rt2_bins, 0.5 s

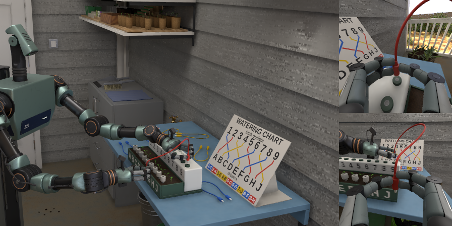R 737 -120 142, 66 75 0, 75 -66 9, 6, tips 0 -13 129, 12 9 130, -12 11 130. L 867 27 162, 88 -44 -19, -46 -88 -10, 6, tips 0 14 129, 12 -9 130, -12 -10 131. Base. Camera 1293 -1579 842, -30 91 -28, 95 32 2

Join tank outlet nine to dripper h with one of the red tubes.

0 128 128 128 128 128 128 255 128 128 128 128 128 128 128 128 128 128 128 115 128 130 128 255 128 128 128 128 128 128 128 128 128 128 128 128
